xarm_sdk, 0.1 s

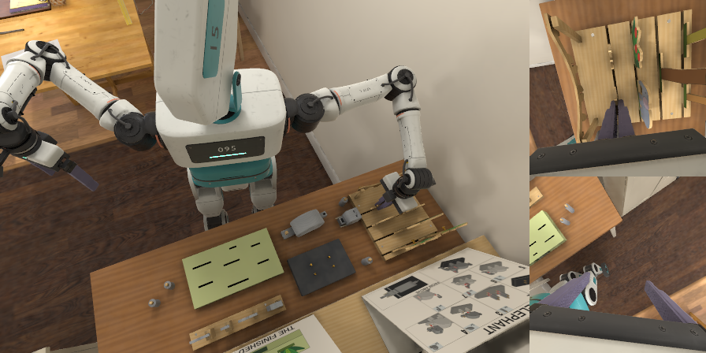R 130 -440 310, 0 0 -100, -48 -88 0, 128. L 258 538 42, -5 -1 -100, 97 22 -5, 5. Base. Camera 543 21 1008, -44 9 -90, 16 99 3
right.set_servo_cartesian([130.0, -439.6, 310.0, -180.0, 0.0, -28.7])
right.set_gripper_position(850)
left.set_servo_cartesian([258.4, 538.3, 41.8, -177.2, -0.1, 102.5])
left.set_gripper_position(30)
base.move(0.0, 0.0, 0.0)

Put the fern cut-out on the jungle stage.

right.set_servo_cartesian([129.9, -439.5, 319.6, -180.0, 0.0, -28.7])
left.set_servo_cartesian([258.2, 538.3, 51.3, -177.2, -0.1, 102.5])
left.set_gripper_position(0)
